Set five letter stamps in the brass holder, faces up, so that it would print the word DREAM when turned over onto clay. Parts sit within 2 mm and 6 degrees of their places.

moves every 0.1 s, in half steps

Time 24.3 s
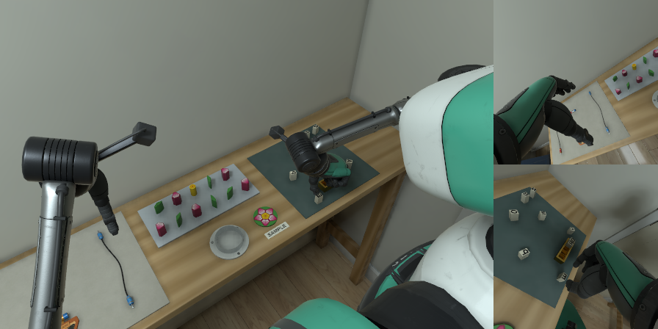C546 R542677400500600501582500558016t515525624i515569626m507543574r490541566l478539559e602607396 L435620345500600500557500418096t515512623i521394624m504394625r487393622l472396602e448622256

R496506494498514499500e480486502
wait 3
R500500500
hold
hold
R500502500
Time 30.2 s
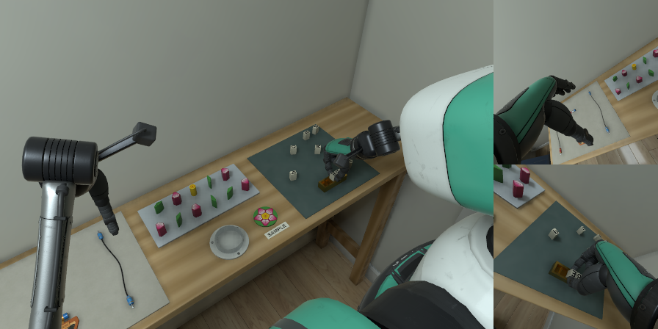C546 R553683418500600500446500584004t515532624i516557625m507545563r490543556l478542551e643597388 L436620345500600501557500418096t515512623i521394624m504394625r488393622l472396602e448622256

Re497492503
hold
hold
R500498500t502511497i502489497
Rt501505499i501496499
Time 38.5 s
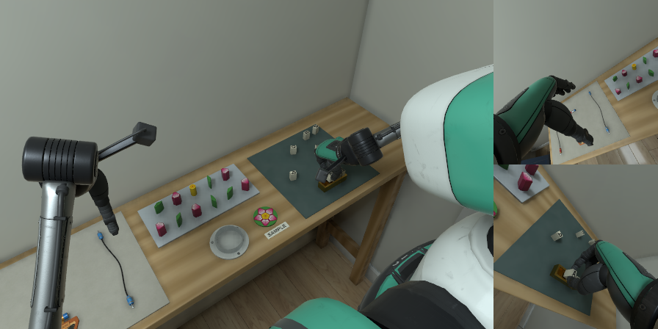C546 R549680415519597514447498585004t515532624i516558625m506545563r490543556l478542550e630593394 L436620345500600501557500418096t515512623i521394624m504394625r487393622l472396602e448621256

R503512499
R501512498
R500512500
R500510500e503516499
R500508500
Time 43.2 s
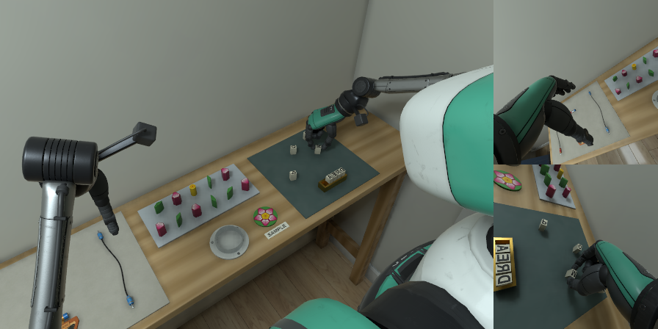C546 R547685447500600500401500514006t515531624i515560626m506543574r490540566l479539559e626602394 L436620345500600501557500418096t515512623i521394624m504394625r487393622l472396602e448622256

Rt500504500i500495500
Rt500501500i500498500
Rt500505499i501493498m500500499r500500499l500500499
Rt501510497i502489496m500500497r500500497l500500497
Rt501512496i502487495l501500497
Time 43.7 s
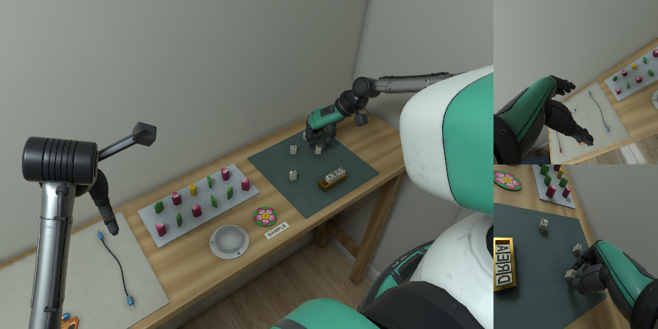C546 R547685447500600500401500514004t515532624i516558625m506544573r490540565l478539558e626602394 L436620345500600501557500418096t515512623i521394624m504394625r488393622l472396602e448622256

R500494500i502489496m500500497r500500497
R500484500t501514496i502487496m500500497r500500497l501501498
R500462500m500500497l501501498
R501444498502498501500m500500497r500500497l500500498
R501446492500486500500t502513496m500500497l500500498
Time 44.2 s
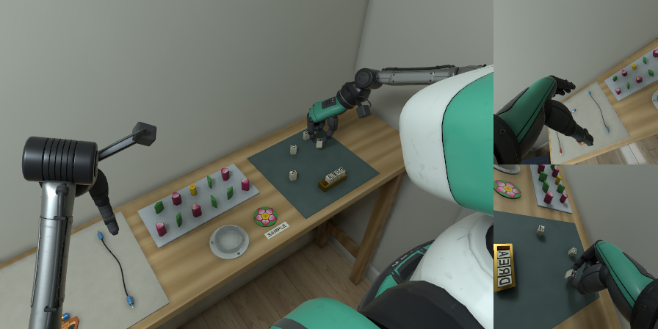C546 R547678447500600500401500513004t514532624i516558626m507544568r490540561l479540555e629600394 L436620345500600500557500418096t515512623i521394624m504394625r487393622l472396602e448622256

R500462481500468500500m500500497r500501497l500500498e499490502
R500482468498442499500e484502505
R501494458498418499500m500500497r500501498l500501498e465510509
R500500449498402499500e449516513
R499500447500396500500m500501498r499501498e441512512
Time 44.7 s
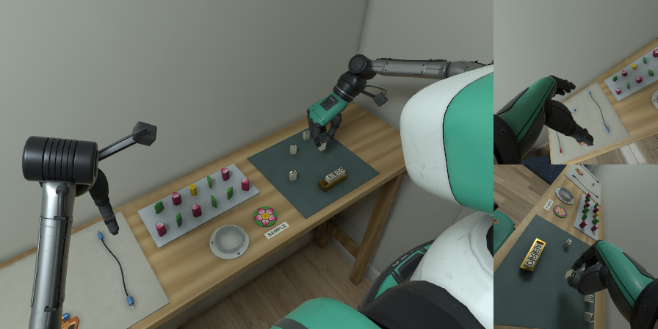C546 R547673438500600501412501452004t515532624i516558626m507544564r490541557l479541551e624600395 L436620345500600501557500418096t515512623i521394624m504394625r487393622l472396602e448622256

R500500443501394498500e437510513
R500498443501394498500e435504510
R500500443499394497500e437502506
R499500445499394497500e440498503
R502502444501394498500e447496506
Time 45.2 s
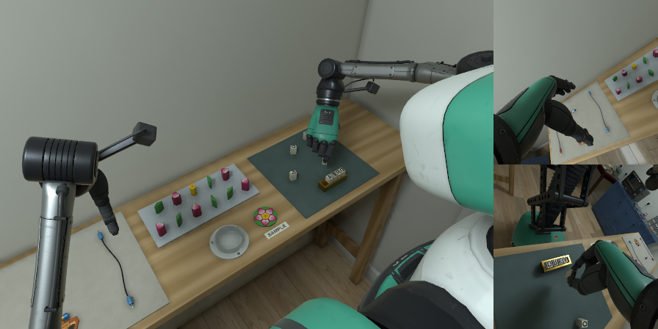C546 R548674424499600502486502401004t515532624i516558626m507545563r490542556l478541551e609601397 L436620345500600500557500418096t515512623i521394624m504394625r488393622l472396602e448622256

R501500446501396498500e460490501
R503502448501404498500e468492502
R502502456501416498500e472492501
R500506468501440498500
R500506481501466498500
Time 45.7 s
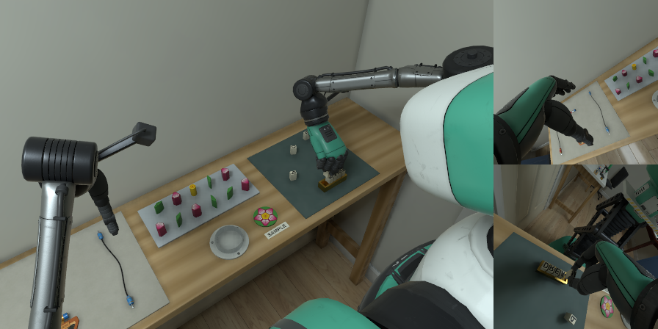C546 R548674413498600503553503415004t515532624i516558626m507545563r490542556l478541551e602599398 L436620345500600501557500418096t515512623i521394624m504394625r487393622l472396602e448621256

R501506492501486498500
hold
hold
hold
hold
R497502501496504499500
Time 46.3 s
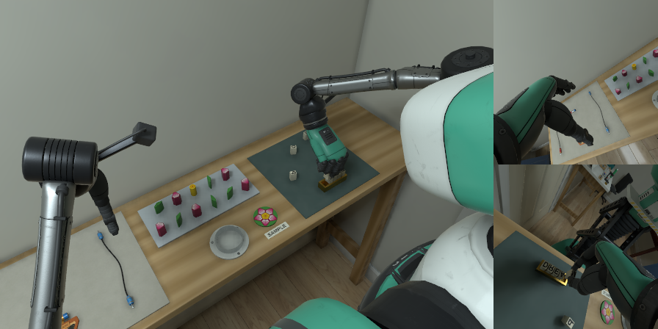C546 R548675412499600503556503417004t515532624i516558626m507545563r490542556l478541551e602599398 L436620345500600501557500418096t515512623i521394624m504394625r487393622l472396602e448621256

R495504503493510496500
R493506502
R496508501
R500510500500502500500
R502512501
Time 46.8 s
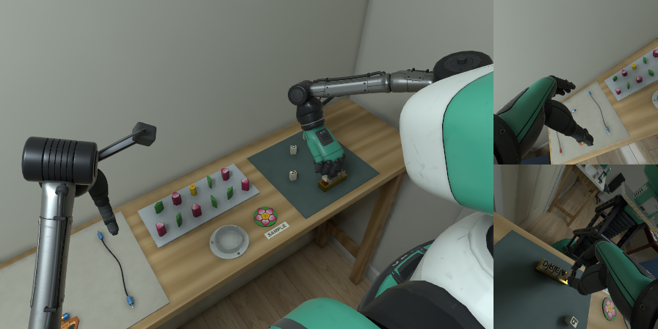C546 R547677413501600499552499414004t515532624i516558626m507545563r490542556l478541551e599601397 L436620345500600501557500418096t515512623i521394624m504394625r487393622l472396602e448621256

R500512500500500500500
R500512500
R500512500
R500512500
R500510500
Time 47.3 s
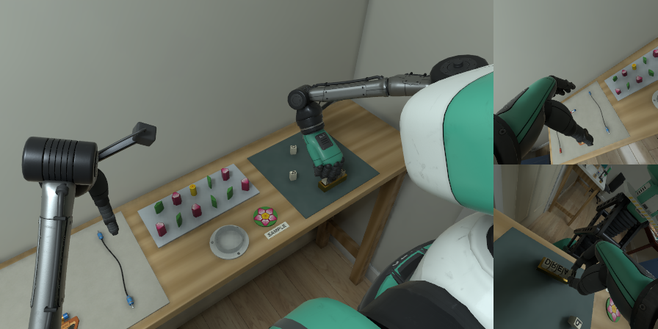C546 R547680413501600499552499415004t515532624i516558626m507545563r490542556l478541551e598603397 L436620345500600501557500418096t515512623i521394624m504394625r487393622l472396602e448621256

R500510500
R501512498
R501512498
R500510500
hold
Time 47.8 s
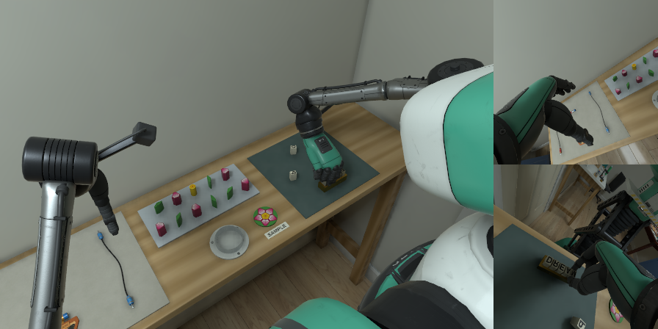C546 R547683413501600499552499415004t515532624i516558626m507545563r490542556l478541551e597604396 L436620345500600501557500418096t515512623i521394624m504394625r488393622l472396602e448621256

hold
Rt503511497i502488496r500501500l500501500
Rt501505499i501494498
R502498501t499500500i500501500r500499500l500499500
R502496501t500499500r500499500l500499500
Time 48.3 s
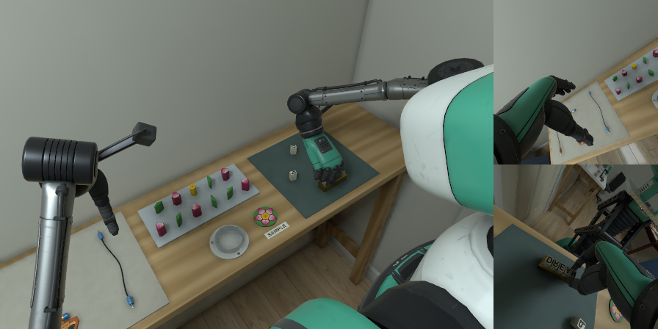C546 R547683413501600500552499415006t514531624i516560626m507545563r490542556l478541551e597604396 L436620345500600501557500418096t515512623i521394624m504394625r488393622l472396602e448621256

R500488500t500499500i500502500
R500476500t500498500
R500456500500502500500t500496500i499504500e509474505
R502438501500504500500t500492500i499509500m500498503r500499504l500500503
R506424506500512500500t501495500m500497505l501499503
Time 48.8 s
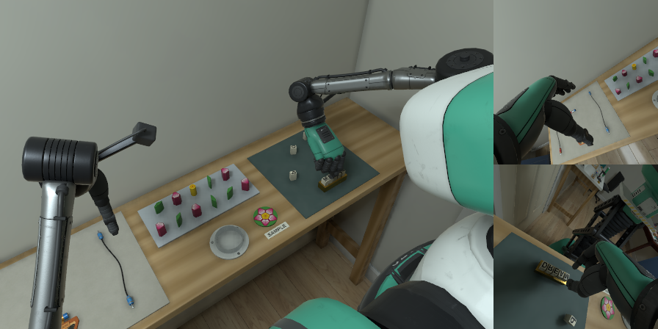C546 R547675413501600500551499414013t514526624i515565626m507544564r490541557l478541552e600600397 L436620345500600500557500418096t515512623i521394624m504394625r487393622l472396602e448622256

R515420513498522499500t501498500m500499507r500499507l501500504
R518422521498534499500i500501500m500500504l501499504
R523424525500540500500m500500503r500500504l501499504
R523428527500542500500i500499499m500500502r500500502e540470499
R521436524500538500500m499500502r500500502l500500502e534474499
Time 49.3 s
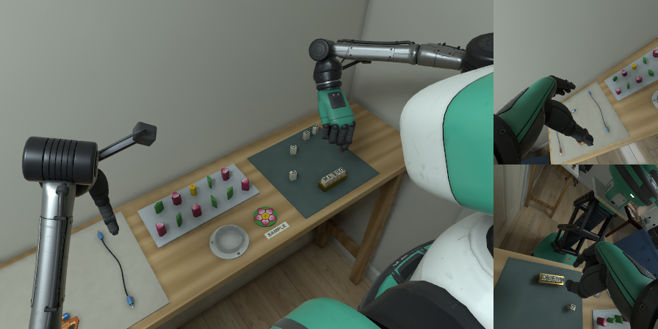C546 R552654419500600499521499402016t515524624i515569625m507542571r490540565l479539558e609593398 L436620345500600501557500418096t515512623i521394624m504394625r487393622l472396602e448622256

R516458516500528500500m499500502e521486501
R509480509498516499500m500500502l500500501e513496498
R503494503m500501502e503496499
R501500503500502500500
hold
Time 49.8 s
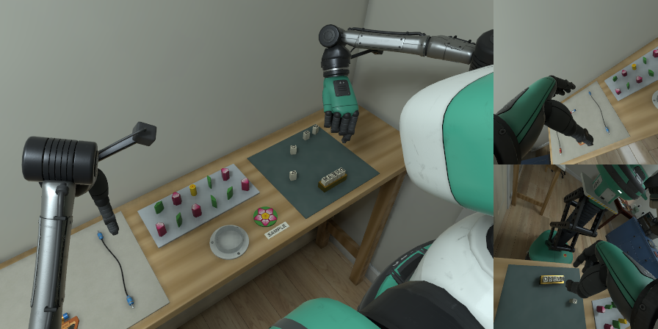C546 R554649421500600499511499401017t515524624i515569625m506543574r490540566l479539559e613591398 L436620345500600501557500418096t515512623i521394624m504394625r487393622l472396602e448622256

hold
R501500498
hold
hold
hold
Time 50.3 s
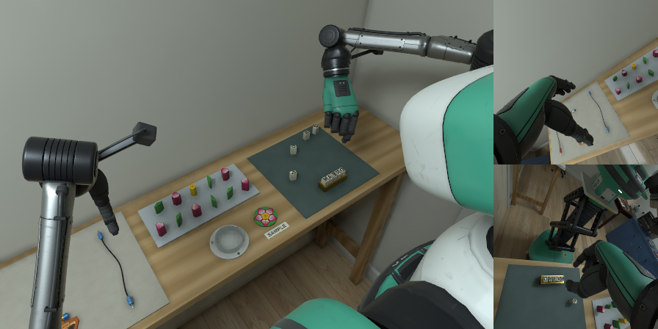C546 R554650420500600499511499401017t515524624i515569625m506543574r490540566l479539559e613591398 L436620345500600501557500418096t515512623i521394624m504394625r487393622l472396602e448622256

hold
hold
hold
hold
hold
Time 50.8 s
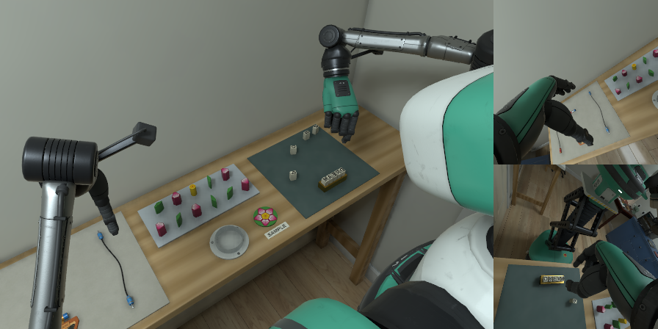C546 R554650420500600499511499401017t515524624i515569625m506543574r490540566l479539559e613591398 L436620345500600501557500418096t515512623i521394624m504394625r488393622l472396602e448622256

done
